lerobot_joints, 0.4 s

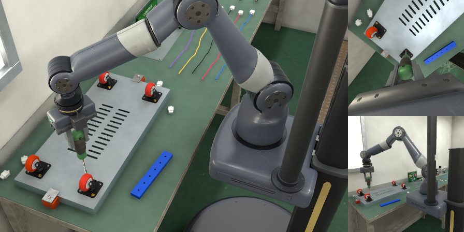R joints -36 42 69 0 69 -114, 484 313 177, 0 0 -100, -50 -87 0, 31. Torso joints 582. Base. Camera -57 944 1049, 27 -66 -70, -92 -39 0
{"j1.pos": -36.4, "j2.pos": 42.1, "j3.pos": 68.5, "j4.pos": -0.2, "j5.pos": 69.4, "j6.pos": -113.8, "grip.pos": 28, "t1.pos": 582.3, "forward.pos": 0.0, "left.pos": 0.0, "turn_left.pos": 0.0}

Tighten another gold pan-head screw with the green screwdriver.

{"j1.pos": -36.4, "j2.pos": 41.9, "j3.pos": 69.1, "j4.pos": 0.0, "j5.pos": 68.9, "j6.pos": -62.7, "grip.pos": 19, "t1.pos": 582.2, "forward.pos": 0.0, "left.pos": 0.0, "turn_left.pos": 0.0}
